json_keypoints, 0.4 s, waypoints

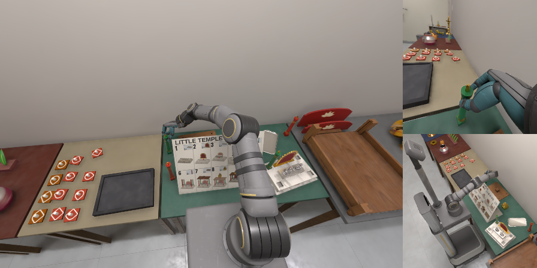R 535 270 130, -45 36 -82, 63 78 0, 5, tips 12 24 105, 13 49 106, 6 36 61. Base. Camera 16 150 789, 62 -7 -78, -12 -99 0
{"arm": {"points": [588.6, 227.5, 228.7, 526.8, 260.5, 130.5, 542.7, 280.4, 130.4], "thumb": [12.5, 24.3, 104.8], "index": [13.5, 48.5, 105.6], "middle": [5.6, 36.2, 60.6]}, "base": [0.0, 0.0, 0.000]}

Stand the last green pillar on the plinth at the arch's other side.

{"arm": {"points": [588.6, 226.9, 243.3, 528.4, 262.1, 145.1, 541.0, 277.7, 145.0], "thumb": [13.5, 36.6, 101.0], "index": [15.1, 37.2, 101.1], "middle": [5.6, 36.2, 57.6]}, "base": [0.0, -0.2, 0.000]}
